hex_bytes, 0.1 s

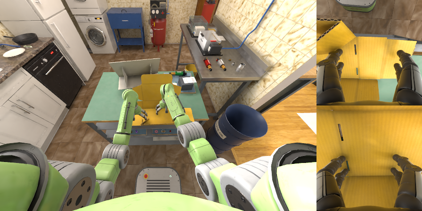R 55 733 465, -1 100 1, -100 -1 -4, 111, tips 18 -64 147, 18 64 147, -18 64 146, -18 -64 146. L -163 713 398, -1 100 1, -100 -1 -4, 126, tips 19 74 147, 18 -71 147, -18 -75 146, -18 74 146. Base. Head 0 54. Camera 1559, 0 81 58, 100 0 0

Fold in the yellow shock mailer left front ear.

8008008008008008002348008008008008008008008008008008008008347C0813800800800000800800800800800800800800800800800800800800800800800
